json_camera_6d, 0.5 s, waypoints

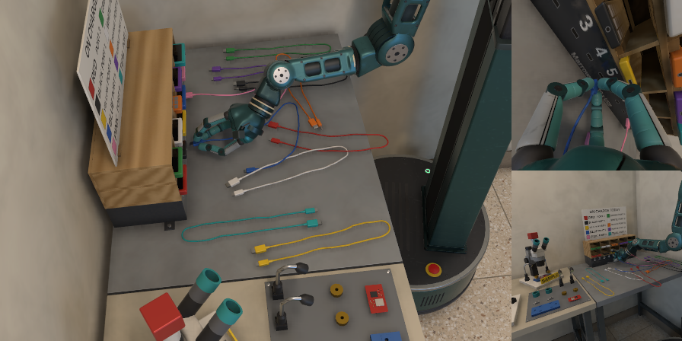R -129 -73 1358, -88 35 31, -30 -93 18, 13, tips 0 -14 152, 9 5 153, -17 10 156. Base. Camera 1058, -6 -62 -78
{"arm": {"position": [-0.129, -0.073, 1.358], "rotation": [-0.357, -0.068, -0.931, -0.304, -0.935, 0.185], "gripper": 0.013, "thumb": [0.000, -0.014, 0.152], "index": [0.009, 0.005, 0.153], "middle": [-0.017, 0.010, 0.156]}, "base": [0.000, 0.000, 0.000]}

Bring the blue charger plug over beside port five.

{"arm": {"position": [-0.129, -0.073, 1.358], "rotation": [-0.358, -0.068, -0.931, -0.304, -0.935, 0.185], "gripper": 0.013, "thumb": [0.000, -0.018, 0.153], "index": [0.008, 0.005, 0.152], "middle": [-0.014, 0.008, 0.155]}, "base": [0.000, 0.000, 0.000]}
